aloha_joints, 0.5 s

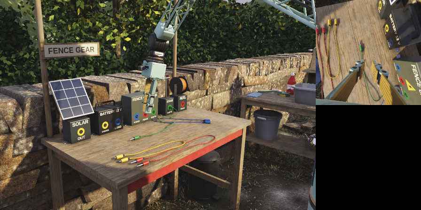R joints 6 56 83 16 40 -86, 953 -29 140, 6 18 -98, 93 -37 -1, 28. Torso joints 242. Base. Camera -51 940 514, 67 -70 -25, -72 -69 1
[0.098, 0.977, 1.444, 0.287, 0.697, -1.507, 0.16, 0.242, 0.000, 0.000, 0.000]

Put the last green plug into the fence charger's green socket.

[0.012, 1.043, 1.449, 0.279, 0.668, -1.770, 0.16, 0.242, 0.000, 0.000, 0.000]
